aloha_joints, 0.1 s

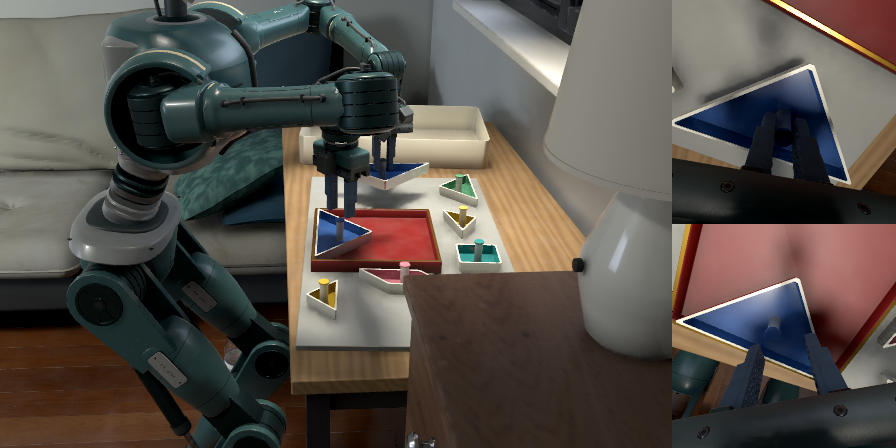R joints 98 14 -105 118 -89 75 -118, 312 2 94, 1 0 -100, 65 -76 1, 41. L joints 100 56 -109 118 90 -78 -15, 396 225 98, 0 0 -100, -97 -24 0, 17. Torso joints 325. Base. Camera 340 -1382 695, -2 91 -42, 100 3 1
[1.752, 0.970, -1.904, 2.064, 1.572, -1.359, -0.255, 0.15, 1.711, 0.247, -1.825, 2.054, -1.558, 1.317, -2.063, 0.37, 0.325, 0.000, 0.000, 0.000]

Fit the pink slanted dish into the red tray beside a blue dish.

[1.762, 0.824, -1.893, 2.081, 1.594, -1.348, -0.110, 0.00, 1.721, 0.366, -1.844, 2.063, -1.557, 1.316, -2.132, 0.37, 0.324, 0.000, 0.000, 0.000]
